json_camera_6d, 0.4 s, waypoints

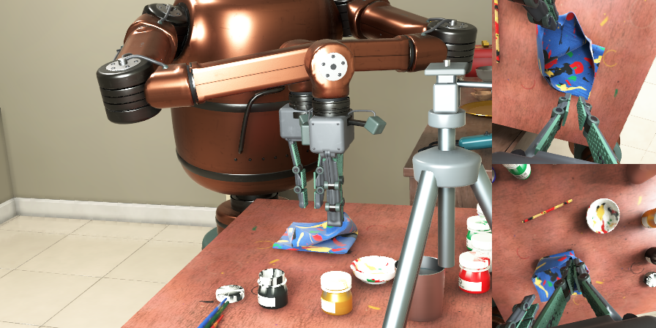R 157 89 1327, 7 96 26, -32 27 -91, 2. L 127 64 1479, 7 96 26, -94 -2 33, 18. Camera 511, -7 -96 -26
{"right": {"position": [0.157, 0.089, 1.327], "rotation": [0.945, 0.022, -0.326, -0.320, 0.265, -0.909], "gripper": 0.002}, "left": {"position": [0.127, 0.064, 1.479], "rotation": [-0.323, 0.268, -0.908, -0.944, -0.019, 0.330], "gripper": 0.018}}

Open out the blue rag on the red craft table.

{"right": {"position": [0.157, 0.089, 1.327], "rotation": [0.945, 0.022, -0.326, -0.320, 0.265, -0.909], "gripper": 0.000}, "left": {"position": [0.103, 0.097, 1.482], "rotation": [-0.322, 0.267, -0.908, -0.944, -0.019, 0.330], "gripper": 0.018}}
